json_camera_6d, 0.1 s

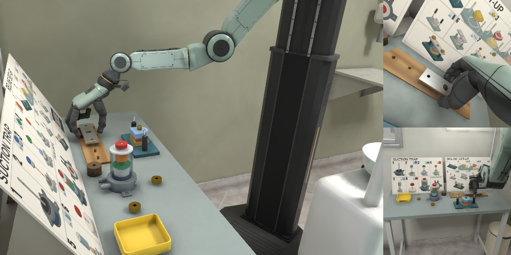R -360 9 1138, -7 92 38, -90 11 -41, 56, tips 19 18 149, 31 94 150, 8 94 150, -13 48 80. Base. Camera 1325, 7 -92 -38
{"arm": {"position": [-0.360, 0.009, 1.138], "rotation": [0.422, 0.375, -0.825, -0.904, 0.106, -0.414], "gripper": 0.056, "thumb": [0.019, 0.018, 0.149], "index": [0.031, 0.094, 0.150], "middle": [0.008, 0.094, 0.150], "ring": [-0.013, 0.048, 0.080]}, "base": [0.000, 0.000, 0.000]}

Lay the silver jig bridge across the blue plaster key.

{"arm": {"position": [-0.360, 0.009, 1.138], "rotation": [0.422, 0.376, -0.825, -0.904, 0.106, -0.414], "gripper": 0.049, "thumb": [0.019, 0.023, 0.149], "index": [0.031, 0.089, 0.150], "middle": [0.008, 0.089, 0.150], "ring": [-0.013, 0.049, 0.080]}, "base": [0.000, 0.000, 0.000]}
